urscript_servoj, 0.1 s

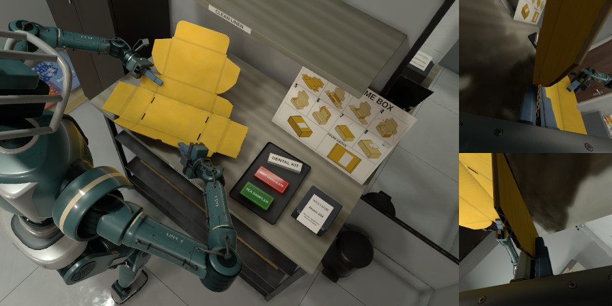R joints 63 74 -90 118 -32 26 32, 399 -142 92, 24 89 -38, -56 -19 -81, 3. L joints 79 46 -104 78 -3 49 -65, 541 108 109, 11 -96 -25, -72 -25 65, 3. Torso joints 396. Base. Camera -31 -596 1095, 45 27 -85, 64 -76 9
servoj([1.1055, 1.2940, -1.5697, 2.0626, -0.5624, 0.4540, 0.5634]) # right
rq_move(248) # right
servoj([1.3875, 0.8095, -1.8065, 1.3527, -0.0504, 0.8492, -1.1303]) # left
rq_move(249) # left
set_torso([0.396])
set_base([0.000, 0.000, 0.0000])

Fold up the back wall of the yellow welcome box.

servoj([1.3037, 1.2525, -1.7451, 2.0734, -0.7213, 0.4486, 0.9175]) # right
rq_move(255) # right
servoj([1.3942, 0.7769, -1.8276, 1.3098, -0.0657, 0.8702, -1.2556]) # left
rq_move(255) # left
